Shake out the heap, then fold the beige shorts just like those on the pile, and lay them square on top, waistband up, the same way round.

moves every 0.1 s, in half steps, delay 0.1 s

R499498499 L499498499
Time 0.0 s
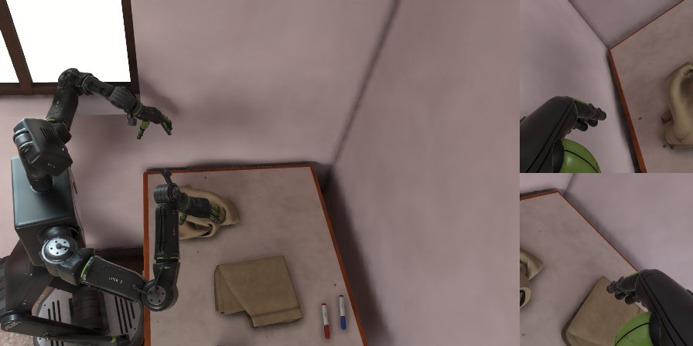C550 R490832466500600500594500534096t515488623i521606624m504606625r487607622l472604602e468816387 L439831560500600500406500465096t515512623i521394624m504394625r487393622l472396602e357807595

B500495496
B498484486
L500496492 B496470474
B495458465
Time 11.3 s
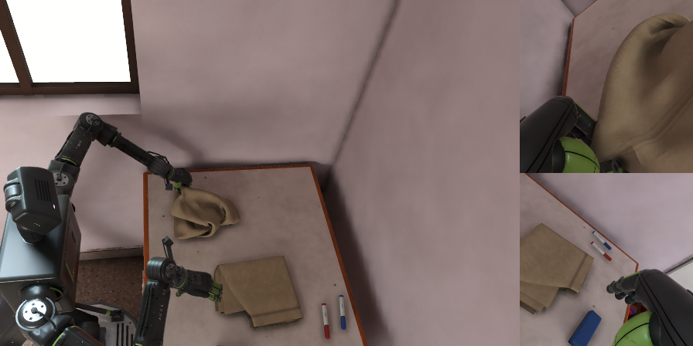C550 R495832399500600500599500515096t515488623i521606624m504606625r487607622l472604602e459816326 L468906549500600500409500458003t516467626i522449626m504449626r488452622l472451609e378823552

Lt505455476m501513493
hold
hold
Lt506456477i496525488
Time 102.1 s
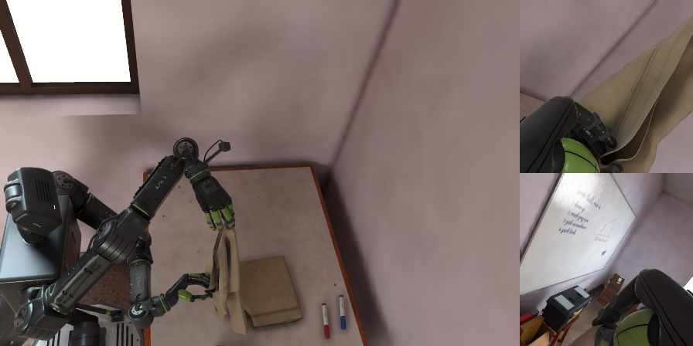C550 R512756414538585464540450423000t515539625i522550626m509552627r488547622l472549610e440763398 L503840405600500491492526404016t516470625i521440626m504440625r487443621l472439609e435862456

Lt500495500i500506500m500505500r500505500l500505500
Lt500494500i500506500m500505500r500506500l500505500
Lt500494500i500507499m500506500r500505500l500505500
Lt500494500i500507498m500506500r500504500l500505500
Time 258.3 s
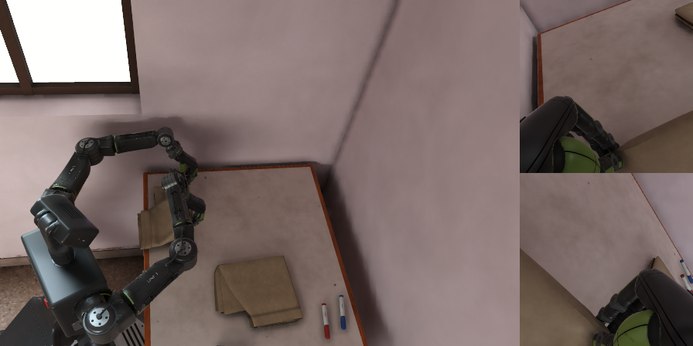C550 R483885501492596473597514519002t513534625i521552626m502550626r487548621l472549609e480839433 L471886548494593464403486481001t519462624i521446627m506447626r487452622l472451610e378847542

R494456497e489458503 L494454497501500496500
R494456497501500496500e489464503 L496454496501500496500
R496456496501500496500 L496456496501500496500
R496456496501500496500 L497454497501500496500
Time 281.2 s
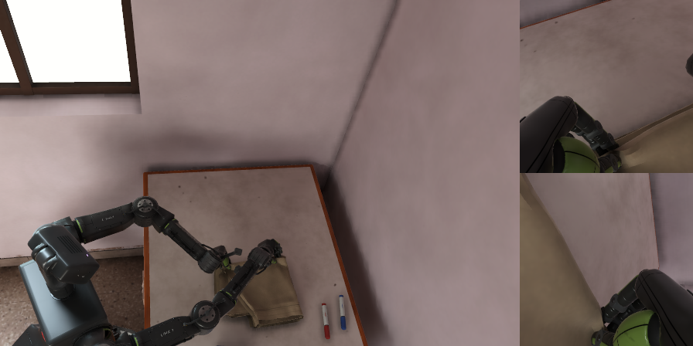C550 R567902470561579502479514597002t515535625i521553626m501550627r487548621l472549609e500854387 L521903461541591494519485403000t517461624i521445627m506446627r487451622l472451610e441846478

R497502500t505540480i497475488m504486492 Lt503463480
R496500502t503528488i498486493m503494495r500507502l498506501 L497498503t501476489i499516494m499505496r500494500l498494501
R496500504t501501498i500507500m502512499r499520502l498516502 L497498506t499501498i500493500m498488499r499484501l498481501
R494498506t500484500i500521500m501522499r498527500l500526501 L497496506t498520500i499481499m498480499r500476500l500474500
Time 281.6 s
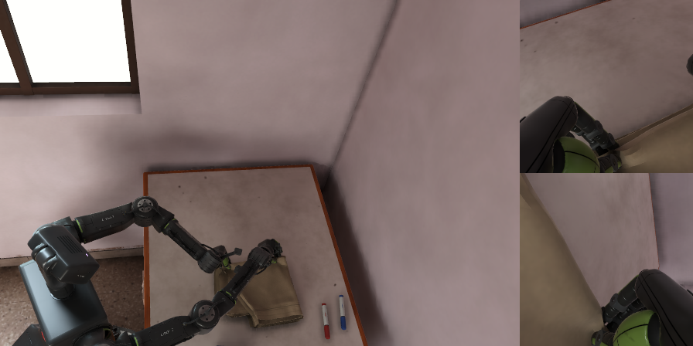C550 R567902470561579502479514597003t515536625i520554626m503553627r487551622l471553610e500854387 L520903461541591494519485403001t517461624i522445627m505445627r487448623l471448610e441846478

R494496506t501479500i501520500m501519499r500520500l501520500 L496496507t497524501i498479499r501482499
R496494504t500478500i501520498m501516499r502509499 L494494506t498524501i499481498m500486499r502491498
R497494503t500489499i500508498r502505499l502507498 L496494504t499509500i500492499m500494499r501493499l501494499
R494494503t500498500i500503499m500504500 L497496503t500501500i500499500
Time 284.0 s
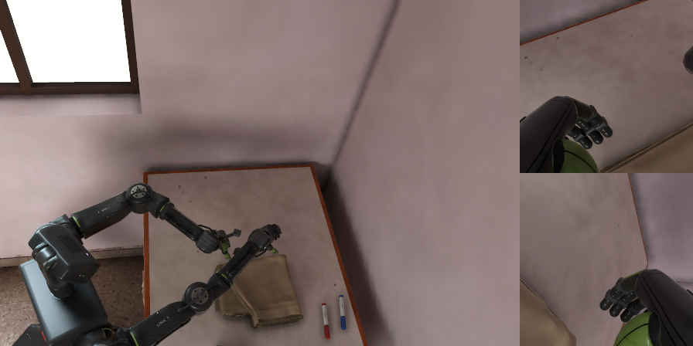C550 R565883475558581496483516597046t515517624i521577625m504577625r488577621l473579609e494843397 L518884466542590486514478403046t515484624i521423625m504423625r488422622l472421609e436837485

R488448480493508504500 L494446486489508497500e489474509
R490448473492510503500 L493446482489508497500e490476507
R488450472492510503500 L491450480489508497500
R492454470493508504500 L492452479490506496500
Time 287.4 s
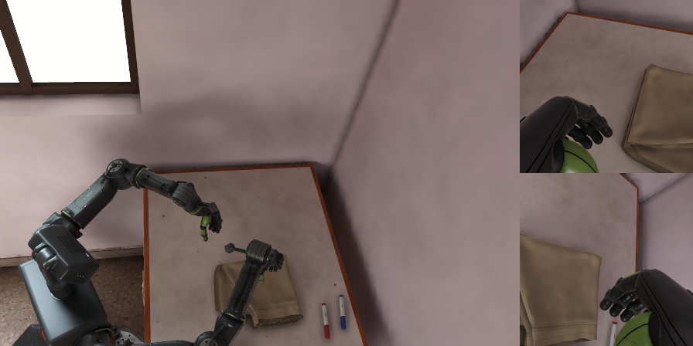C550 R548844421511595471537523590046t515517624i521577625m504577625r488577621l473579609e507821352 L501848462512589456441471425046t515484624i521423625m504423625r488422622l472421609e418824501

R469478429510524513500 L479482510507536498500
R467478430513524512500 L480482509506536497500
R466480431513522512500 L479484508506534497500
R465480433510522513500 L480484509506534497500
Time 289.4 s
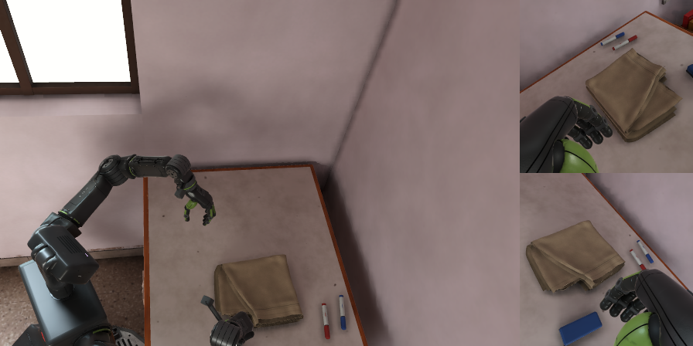C550 R519833371471595508576517562046t515517624i521577625m504577625r488577621l473579609e491832298 L488837468483595474402482501046t515484624i521423625m504423625r488422622l472421609e411826506

hold
hold
hold
hold
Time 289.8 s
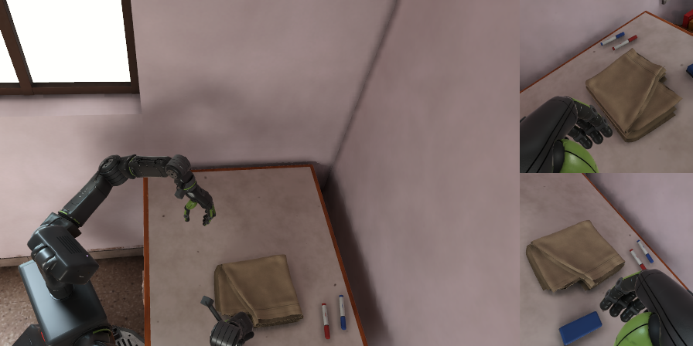C550 R519833370471595508576517562046t515517624i521577625m504577625r488577621l473579609e491832298 L488837468483595474402482501046t515484624i521423625m504423625r488422622l472421609e411826506

hold
hold
hold
hold
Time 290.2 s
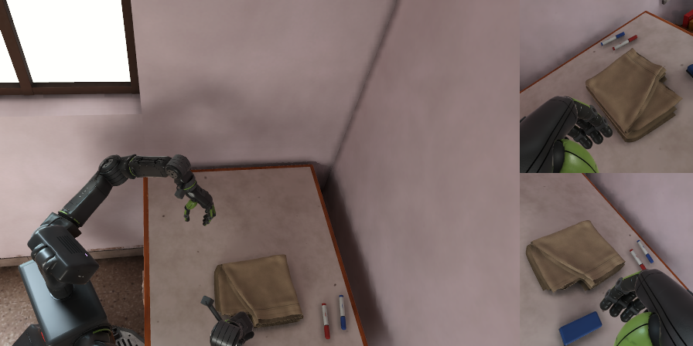C550 R519833370471595508576517562046t515517624i521577625m504577625r488577621l473579609e491832298 L488837468483595474402482501046t515484624i521423625m504423625r488422622l472421609e411826506

done
